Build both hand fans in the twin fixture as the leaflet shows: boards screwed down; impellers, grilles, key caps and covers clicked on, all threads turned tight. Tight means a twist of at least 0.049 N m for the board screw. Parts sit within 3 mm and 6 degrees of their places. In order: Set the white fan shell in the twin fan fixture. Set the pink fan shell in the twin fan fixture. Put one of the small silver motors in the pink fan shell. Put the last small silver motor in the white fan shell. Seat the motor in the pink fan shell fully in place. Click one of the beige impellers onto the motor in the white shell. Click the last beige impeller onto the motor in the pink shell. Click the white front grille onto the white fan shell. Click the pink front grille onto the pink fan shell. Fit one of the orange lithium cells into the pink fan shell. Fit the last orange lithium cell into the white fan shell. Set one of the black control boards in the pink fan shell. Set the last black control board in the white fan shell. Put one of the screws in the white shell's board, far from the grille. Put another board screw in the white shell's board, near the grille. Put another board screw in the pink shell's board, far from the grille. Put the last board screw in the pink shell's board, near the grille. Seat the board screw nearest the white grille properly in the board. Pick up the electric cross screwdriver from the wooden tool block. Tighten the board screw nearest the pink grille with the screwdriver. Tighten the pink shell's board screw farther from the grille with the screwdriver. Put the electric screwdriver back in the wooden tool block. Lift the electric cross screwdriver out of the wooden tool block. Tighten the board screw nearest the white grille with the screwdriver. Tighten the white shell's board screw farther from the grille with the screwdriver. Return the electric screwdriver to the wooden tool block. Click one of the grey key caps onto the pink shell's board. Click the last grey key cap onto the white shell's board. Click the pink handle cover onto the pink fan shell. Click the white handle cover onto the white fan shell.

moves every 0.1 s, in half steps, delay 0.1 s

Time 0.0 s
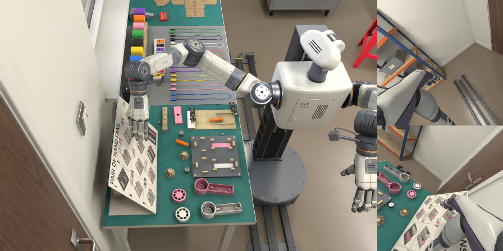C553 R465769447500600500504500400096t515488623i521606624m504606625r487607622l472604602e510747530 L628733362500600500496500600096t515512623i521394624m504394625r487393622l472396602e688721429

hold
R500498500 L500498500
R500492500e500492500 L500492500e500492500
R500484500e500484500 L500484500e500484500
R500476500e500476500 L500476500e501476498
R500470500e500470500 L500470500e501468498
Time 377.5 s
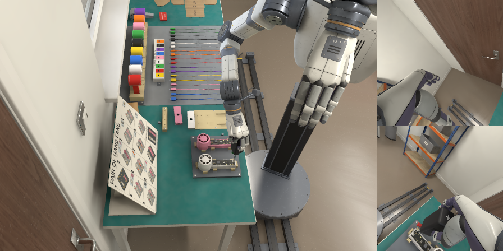C553 R558782440503600499530498405036t513520624i523570625m506572625r490543555l478541551e553734543 L562628362500600500542500591096t515512623i521394624m504394625r487393622l472396602e646617393

hold
hold
Rt506535488m500483494
hold
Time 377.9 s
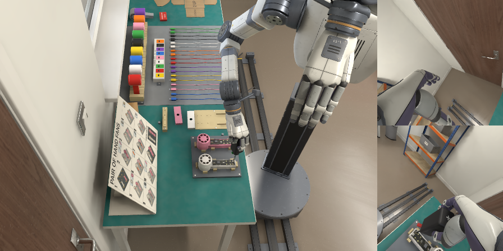C553 R558782440503600499530498405036t512520624i524570625m506572625r490543555l478541551e553734544 L562628362500600500542500591096t515512623i521394624m504394625r487393622l472396602e646617393

hold
R499516502t509535489
Rt516536489i497488497m497481494
hold
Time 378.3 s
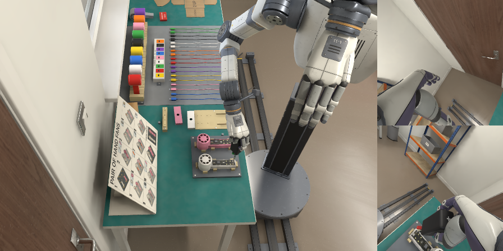C553 R558782440503600499531498405035t506520623i525567625m508573625r489544555l478541551e552734543 L562628362500600500542500591096t515512623i521394624m504394625r487393622l472396602e646617393

Rt517536488m497481493
Rt518537488i498487496
hold
R496514502500500500500t519537488
R496510502500488500500t520537487i497487496
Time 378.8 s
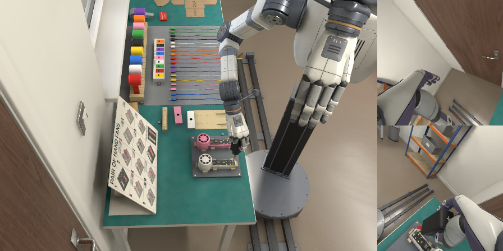C553 R558782440503600499532498405035t507520623i524567625m508573625r489544555l478541551e551734543 L562628362500600500542500591096t515512623i521394624m504394625r487393622l472396602e646617393

R496506502502476501500
R496502502502470501500t520537487
R497500500500470500500
R499500502500470500500
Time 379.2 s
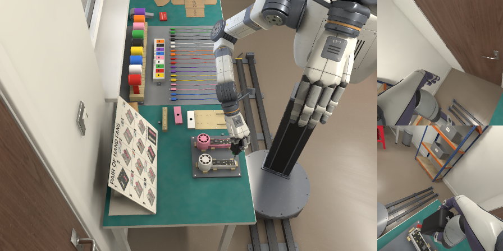C553 R558782440503600500547499412036t511520624i524569625m508573625r490543555l478541551e544731541 L562629361500600500542500591096t515512623i521394624m504394625r487393622l472396602e646617393

R500500503500468500500
R502500501500466500500
R502500501501468498500
R500500500501468498500t511537487i498483495m498484494e476500473
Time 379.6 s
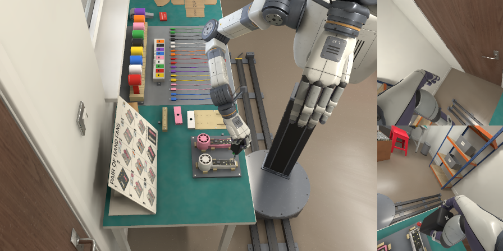C553 R558782440502600500567498426036t517520624i523570625m507571624r490543555l478541551e535728537 L562628361500600500542500591096t515512623i521394624m504394625r487393622l472396602e646617393

R500500500500472500500
R500500500500484500500t506536487m499485495
hold
Rt503536487m500486495
